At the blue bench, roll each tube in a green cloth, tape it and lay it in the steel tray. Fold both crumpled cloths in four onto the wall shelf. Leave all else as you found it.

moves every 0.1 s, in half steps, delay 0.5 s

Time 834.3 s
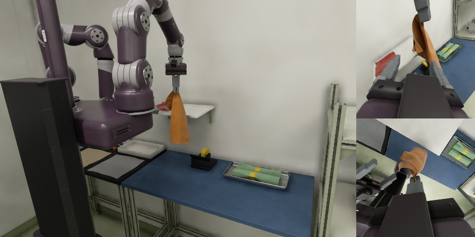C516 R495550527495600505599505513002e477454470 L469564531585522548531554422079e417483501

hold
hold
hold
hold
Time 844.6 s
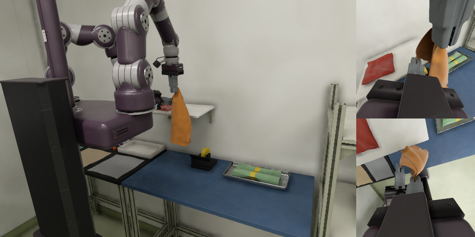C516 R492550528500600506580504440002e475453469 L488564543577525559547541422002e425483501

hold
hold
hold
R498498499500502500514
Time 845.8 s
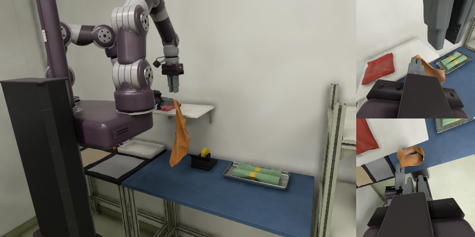C516 R492550528500600506579504439016e475453469 L488564543577525559547541422002e425483501

R551500472502490494500 L449494500501510521500
R558502467502488494504 L442494499501514527500
R547504474503488493500 L452494500500514528500
R532506482507488488504 L467496499500512528500
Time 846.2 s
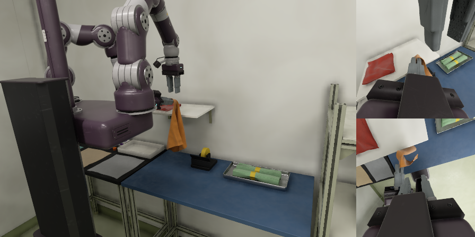C516 R493550528500600507580504440030e475453469 L488564543577526559546542422002e425483501

R516512493517490483500 L481496498499510527500
R508518499526492480500 L491496495497508523500
R503526500531494481500 L495496493497508520500
R503534497529494480503 L495496493497506520500
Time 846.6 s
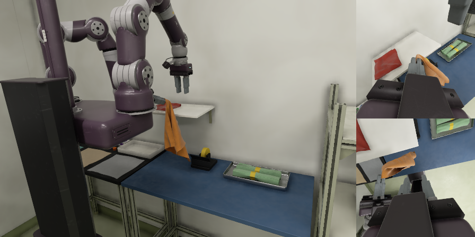C516 R504550522502600509584503446034e478453466 L477563543576538553532549419002e418476502

R501538496529496480500 L495498496497506520500
R495538496528496484500 L495498496496506517500
R479534504523492493500 L497498497497506513500
R487526500516494493500 L497498497498504512500
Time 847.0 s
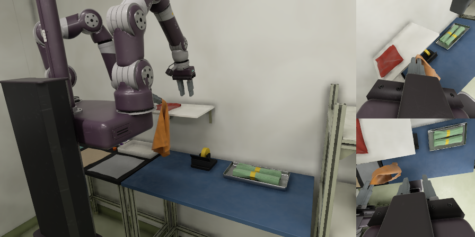C516 R508555521514596526588500453036e477452461 L474562543571554546516552416002e412467502

R503520493512500489500 L496498499498502509500
R505520491510502488503e529478559 L497498497499502507500e503492503
R499520494510500488500 L498498499499502507500
R505528497511500486500 L500498503498504509500
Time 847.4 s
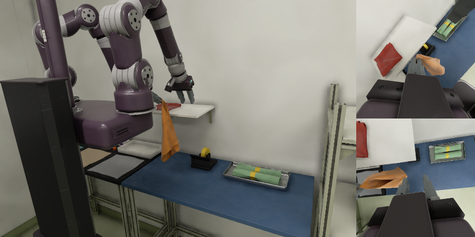C516 R508562521523588543589499455039e475456458 L473562542565563542506551414002e410464501

R497546497521496486500 L497504497496506515500
R493552492529494483500 L495496493496506517500
R490556487532494479500 L493496492497506520500
R490554487531492481504 L494496495495508522500
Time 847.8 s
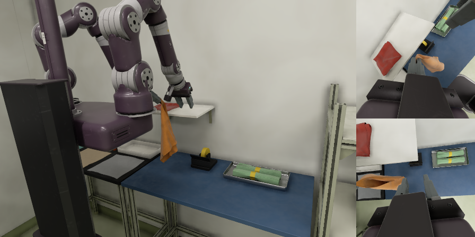C516 R507567520528581552590497457042e478458463 L473562542562567541501551414002e410461501

R489552488524486486500 L495498496495510522500
R485552490517478488500 L495500496492510522500
R480552489512474492500 L495500496491510524500
R477552484509470495500 L494498495491512524500
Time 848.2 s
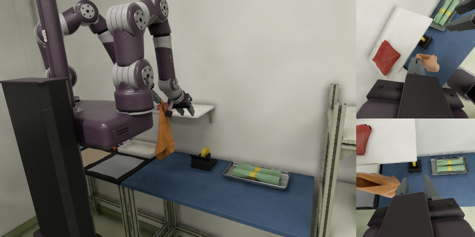C516 R507576520533569564591494459042e481466469 L472562542556574537493548413002e410460501

R472552480508468496500 L492496494491512524500
R468554479507468498503 L491496492490512522500
R465554480505470497500 L492498494490512522500
R464554481507468495500 L492498494491512524500
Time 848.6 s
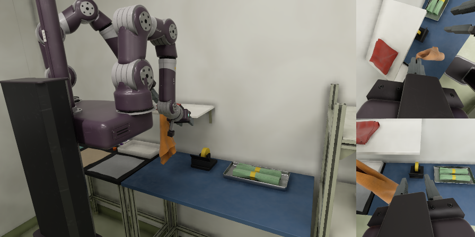C516 R505588518531554578595490469046e487485475 L472562541545584530479542412002e410458501

R462556480505468497500 L491498495491512524500
R464554478505470497500 L491498495491510521500
R471542482504476498500 L494498495492508517500
R478528485503484500500 L495496496496506512500
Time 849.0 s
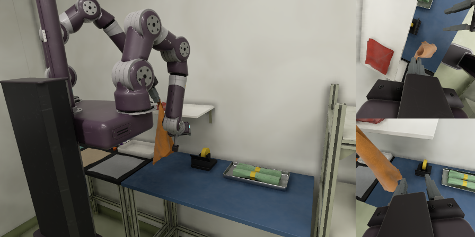C516 R499601514513549586599488492049e499505472 L470562540530594519463529412002e413457503

R488514493501492498500
hold
R496498499 L496498499
hold
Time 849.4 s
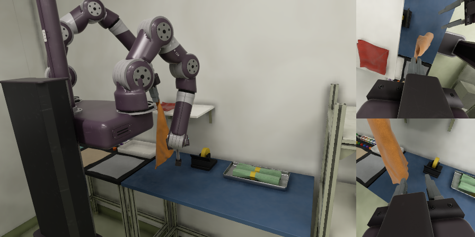C516 R492611510498545589598485510049e505516468 L469562540517598512454518413002e416458505

hold
hold
hold
R497498500
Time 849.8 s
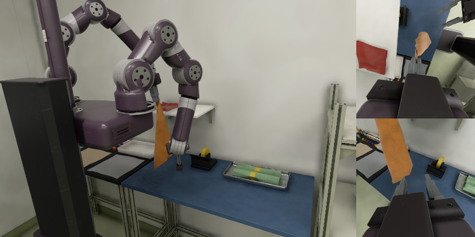C516 R491613509493544590598484515049e507521465 L469562539514599510451515414002e417458505

hold
hold
hold
hold
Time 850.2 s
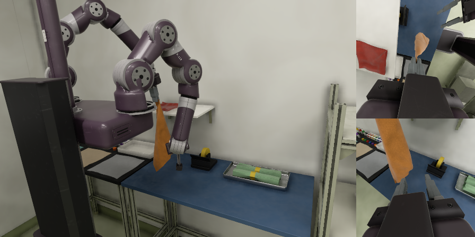C516 R491613509493544590598484515049e507521466 L469562539514599510451516414002e417458505

hold
hold
hold
hold
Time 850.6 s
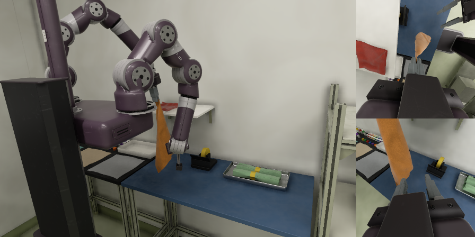C516 R491613509493544590598484515049e507521466 L469562539514599510451516414002e417458505

hold
hold
hold
hold
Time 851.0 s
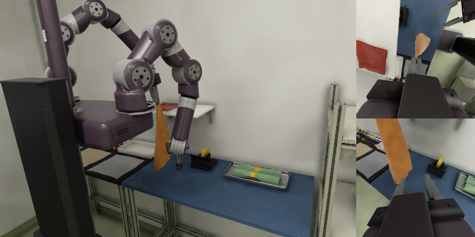C516 R491613509493544590598484515049e507521466 L469562539514599510451516414002e417458505

hold
hold
hold
hold
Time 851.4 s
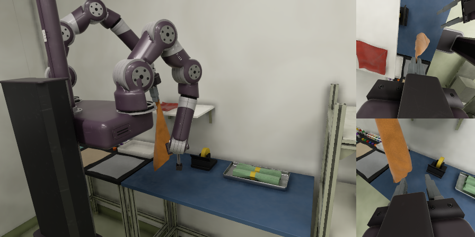C516 R491613509493544590598484515049e507521466 L469562539514599510451516414002e417458505

hold
hold
hold
hold
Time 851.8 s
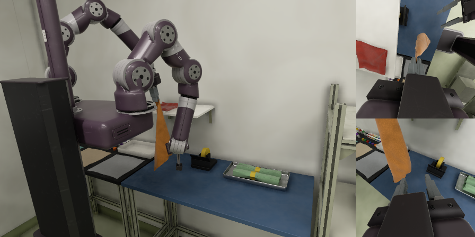C516 R491613509493544590598484515049e507521466 L469562539514599510451516414002e417458505

hold
hold
hold
hold
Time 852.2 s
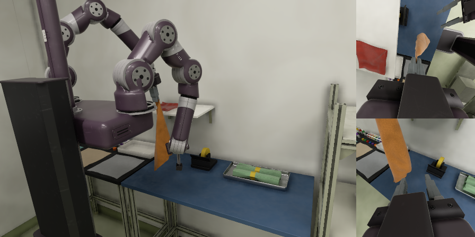C516 R491613509493544590598484515049e507521466 L469562539514599510451516414002e417458505

hold
hold
hold
hold
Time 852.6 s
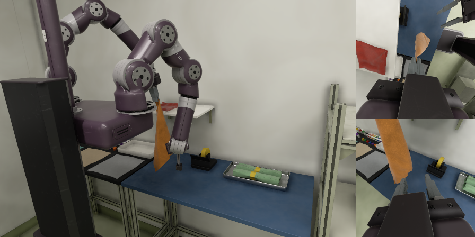C516 R491613509493544590598484515049e507521466 L469562539514599510451516414002e417458505

hold
hold
hold
hold
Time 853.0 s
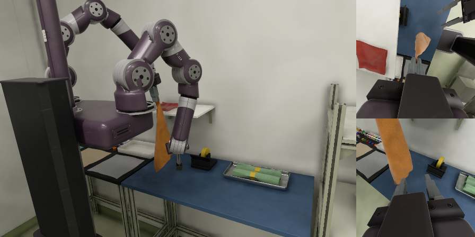C516 R491613509493544590598484515049e507521466 L469562539514599510451516414002e417458505

hold
hold
hold
hold
hold
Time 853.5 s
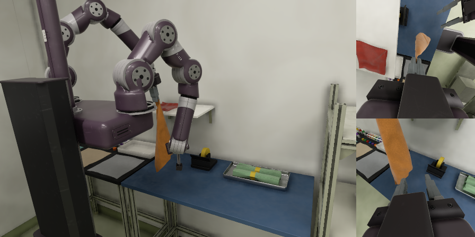C516 R491613509493544590598484515049e507521466 L469562539514599510451516414002e417458505

hold
hold
hold
hold
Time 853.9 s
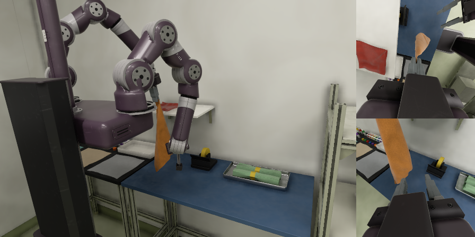C516 R491613509493544590598484515049e507521466 L469562539514599510451516414002e417458505

hold
hold
hold
hold
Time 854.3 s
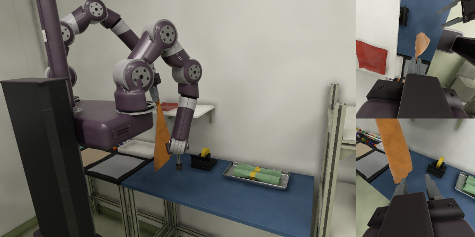C516 R491613509493544590598484515049e507521466 L469562539514599510451516414002e417458505

hold
hold
hold
hold
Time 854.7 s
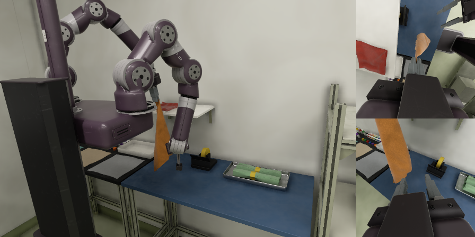C516 R491613509493544590598484515049e507521466 L469562539514599510451516414002e417458505

R493500497 L497498497499494502500
R488500496 L497498497499486502500
R484502495500500503500 L498498499499476502500
R481502492e505512507 L498498499499468502500
R479502494500498503500 L497496497499464502500
R479502494500498503497 L497496497496464502500
R479502494502500504500 L496496499496464502500
